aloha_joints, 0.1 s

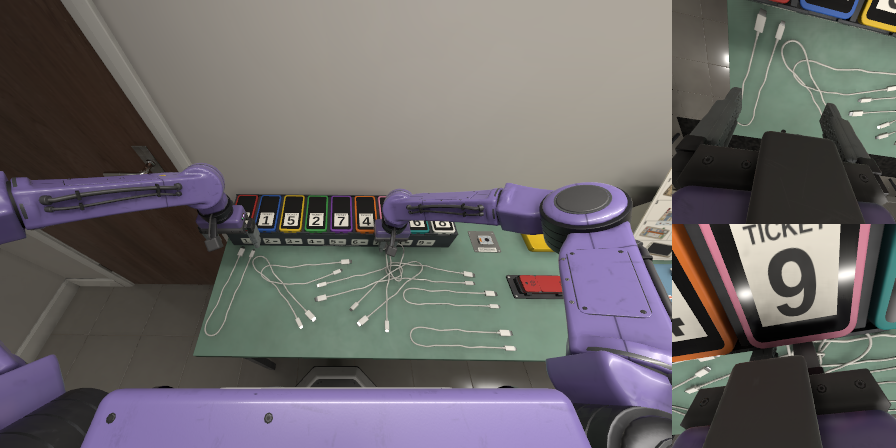R joints 92 28 53 84 -68 -63 72, 523 -160 839, 1 0 -100, -1 -100 0, 22. L joints 122 53 41 113 -59 -74 70, 460 258 978, 0 0 -100, 0 -100 0, 94. Torso joints 837. Base. Head 0 55. Camera 122 0 1542, 57 0 -82, 0 -100 0
[2.130, 0.928, 0.717, 1.967, -1.030, -1.293, 1.216, 1.00, 1.598, 0.490, 0.920, 1.470, -1.180, -1.098, 1.254, 0.23, 0.837, 0.000, 0.000, 0.000, 0.000, 0.961]

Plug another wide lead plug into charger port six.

[2.130, 0.928, 0.717, 1.968, -1.030, -1.292, 1.216, 1.00, 1.621, 0.499, 0.921, 1.491, -1.167, -1.113, 1.261, 0.32, 0.837, 0.000, 0.000, 0.000, 0.000, 0.961]
